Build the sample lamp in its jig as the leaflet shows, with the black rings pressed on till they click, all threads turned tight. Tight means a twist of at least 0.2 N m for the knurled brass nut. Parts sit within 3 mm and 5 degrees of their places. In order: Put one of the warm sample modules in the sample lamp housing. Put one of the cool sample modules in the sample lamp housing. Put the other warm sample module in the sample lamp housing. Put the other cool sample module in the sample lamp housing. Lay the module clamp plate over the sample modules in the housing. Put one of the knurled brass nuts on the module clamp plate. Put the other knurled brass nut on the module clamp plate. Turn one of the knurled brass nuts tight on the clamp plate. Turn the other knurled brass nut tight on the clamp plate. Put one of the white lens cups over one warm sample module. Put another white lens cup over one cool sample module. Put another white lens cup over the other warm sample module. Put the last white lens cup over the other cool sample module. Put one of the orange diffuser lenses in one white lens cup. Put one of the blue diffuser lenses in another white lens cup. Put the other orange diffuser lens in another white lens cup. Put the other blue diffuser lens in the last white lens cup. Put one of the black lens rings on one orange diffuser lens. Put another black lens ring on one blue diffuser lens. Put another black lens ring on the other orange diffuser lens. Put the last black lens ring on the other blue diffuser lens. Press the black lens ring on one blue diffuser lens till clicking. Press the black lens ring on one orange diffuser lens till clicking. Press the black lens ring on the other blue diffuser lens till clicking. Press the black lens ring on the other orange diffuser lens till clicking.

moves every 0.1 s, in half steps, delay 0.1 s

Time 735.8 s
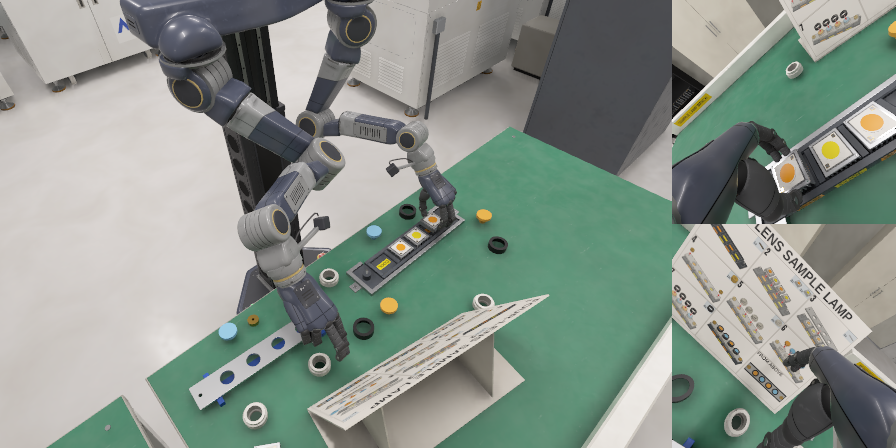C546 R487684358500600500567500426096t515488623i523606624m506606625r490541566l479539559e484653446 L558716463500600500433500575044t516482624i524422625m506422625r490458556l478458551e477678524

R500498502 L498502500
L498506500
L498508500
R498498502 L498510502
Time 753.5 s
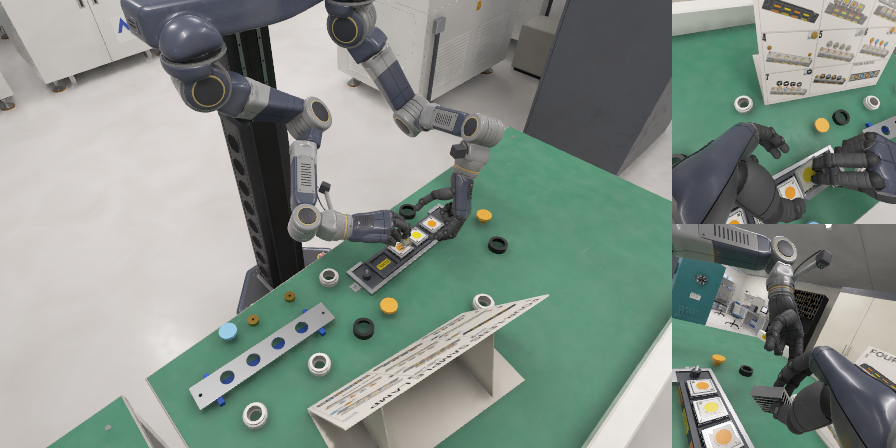C546 R530693429563575519577438489012t515534624i523561625m506561625r490543556l478542551e474653492 L547686431428569505456449574060t515491624i524415625m506415626r490460566l479460559e546668516

R506492508488498486500
R500496502496500496500
R498498500
hold
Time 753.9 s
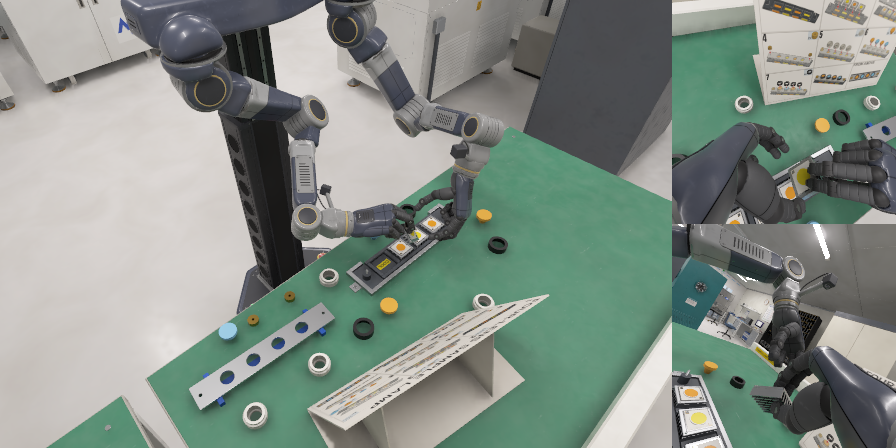C546 R532692430569571513572431496012t515534624i523561625m506561625r490543556l478542551e473653493 L547686431428569505456449574060t515491624i524415625m506415626r490460566l479460559e546668516

L500498498500498500500
R496498494492506500500 L508492488506492500500
R496498488484514500500 L513484478514486500500
R496498486482518500500e503480522 L513484472518484498500
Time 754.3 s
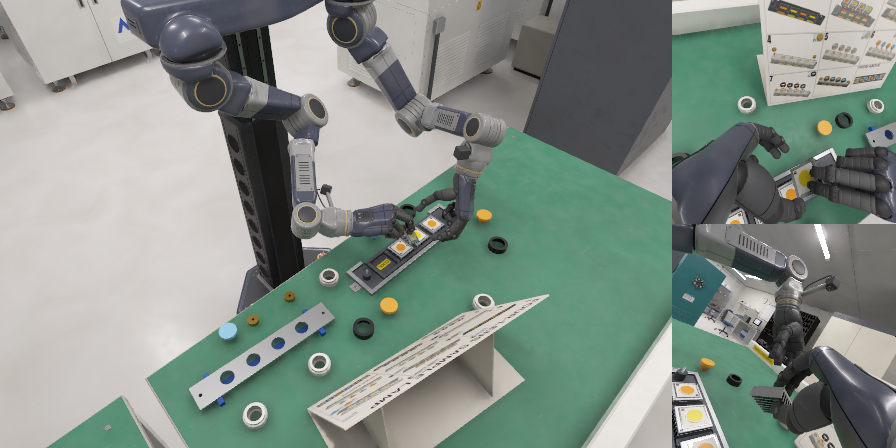C546 R532692428569572505572431496012t515534624i523561625m506561625r490543556l478542551e473652495 L549684429428569504452445568060t515491624i524415625m506415626r490460566l479460559e549665513

R498498486482518500500 L509490472518482498500
R498498484482518500500 L503492472518482500500e521468465
R498500486482518500500 L501494472518482500500
R498500486482518500500 L499496472518484498500
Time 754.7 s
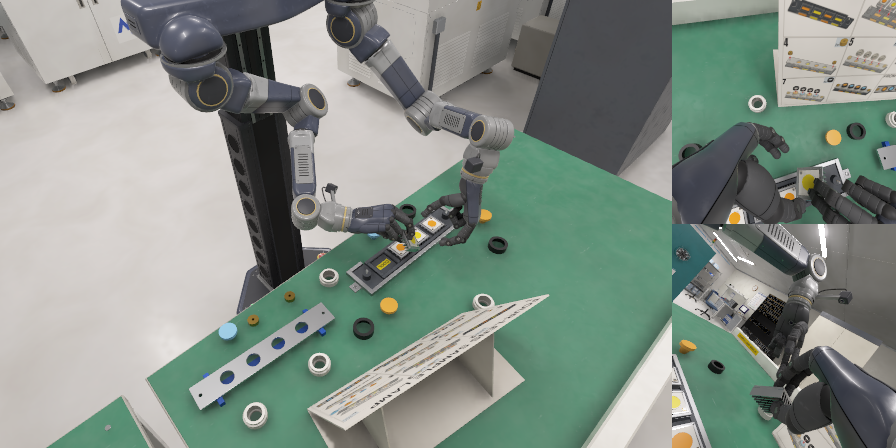C546 R532692424568572485572431496012t515534624i523561625m506561625r490543556l478542551e472648500 L551683422428569504443437553060t515491624i524415625m506415626r490460566l479460559e553659505

R498500486482518502500 L497498472518484498500
R498500484480518503500 L495498472518482500500
R498500486480516501500 L493500474518482500500
R498500486482516500500 L491502474518484498500
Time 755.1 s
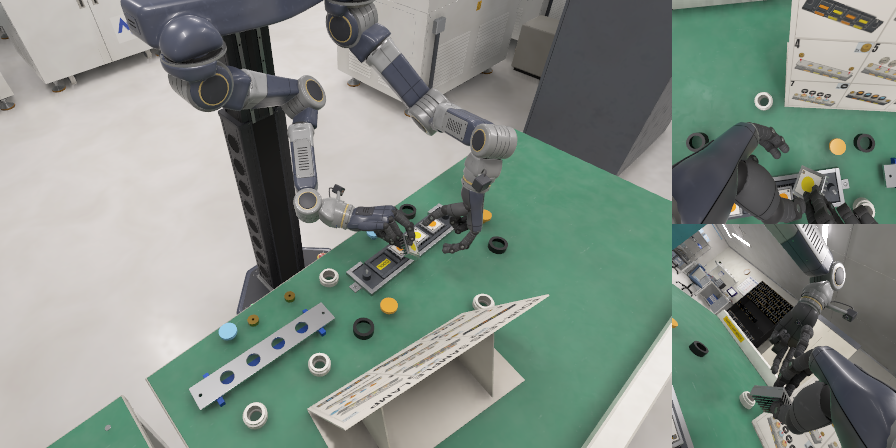C546 R532692420564569466572431496012t515534624i523561625m506561625r490543556l478542551e471645504 L550683416427568505437431535060t515491624i524415625m506415626r490460566l479460559e554653497

R500500486482518500500 L489502472518484498500
R500500484482518500500 L487504472518482500500
R500502486482518500500 L485506474518482500500
R500502486480518501500t501520493i498489496 L479512475518484498500
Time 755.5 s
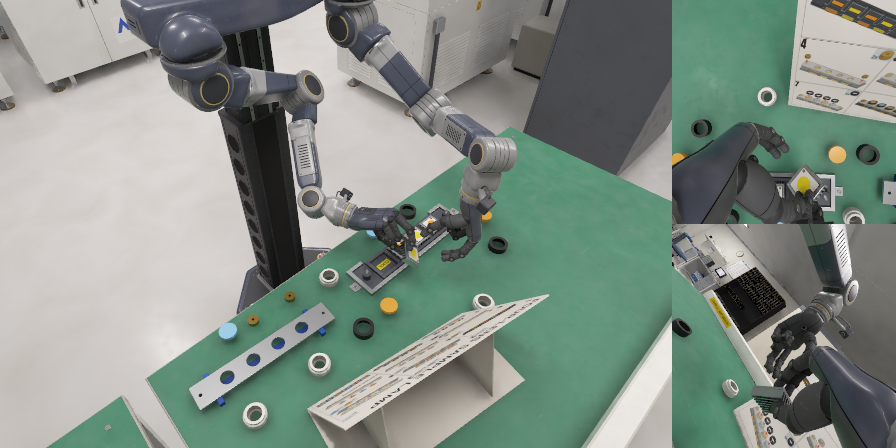C546 R532692416558564449572431496012t515534624i523561625m506561625r490543556l478542551e470643507 L548684410427568505433427516060t515491624i524415625m506415626r490460566l479460559e552648487

R500502486482516500500 L475514477516486498500
R498500490490510500500 L482508487508490498500
L494502496502496500500
hold
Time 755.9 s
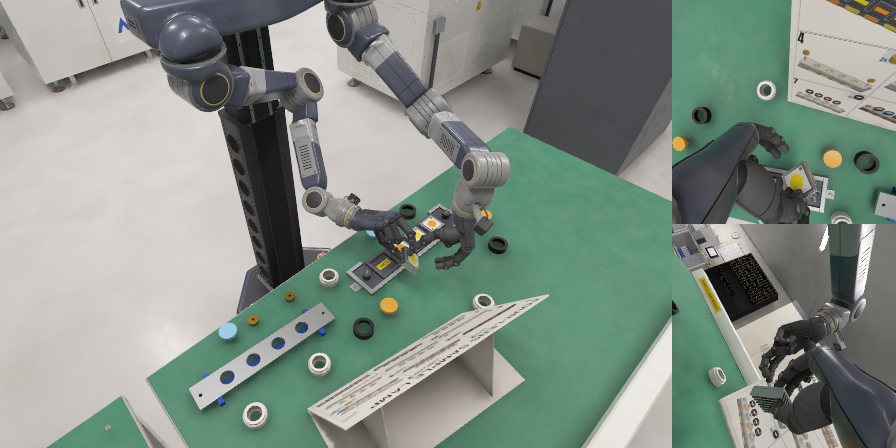C546 R532693413553559439572431496012t515534624i523561625m506561625r490543556l478542551e470642507 L545686407427568505432427506060t515491624i524415625m506415626r490460566l479460559e550645482

hold
hold
L496498500
hold
R498498502 L496498500
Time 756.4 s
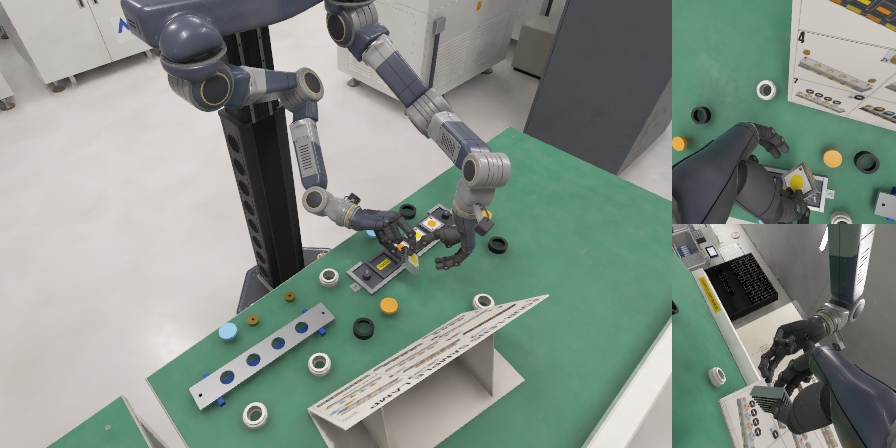C546 R532693413553559439572431496012t515534624i523561625m506561625r490543556l478542551e470642507 L545686407427568505432427506060t515491624i524415625m506415626r490460566l479460559e550645482

L496498500
hold
R498498500
hold
L492504502t500499500i500501500m500501500
L482512502
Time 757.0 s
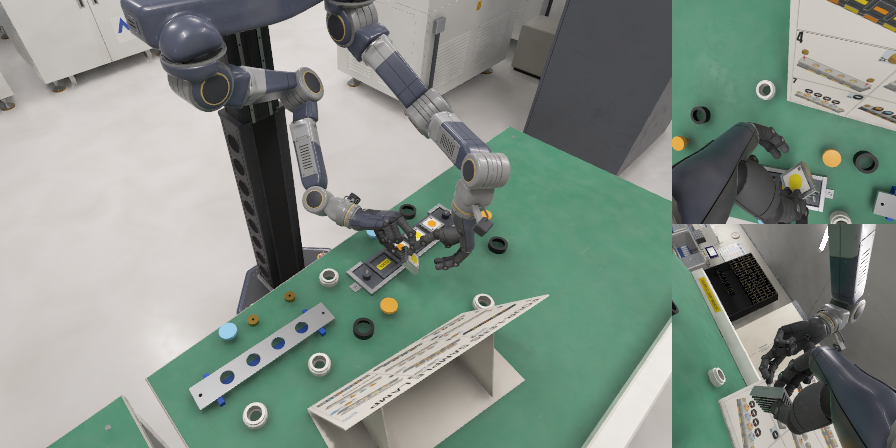C546 R532692413553559440572431496012t515534624i523561625m506561625r490543556l478542551e470642507 L545686406427568505432427506060t515491624i524415625m506415626r490460566l479460559e549645482

L474520503500500498500
L470526505500498498500
L472524505
L476520503
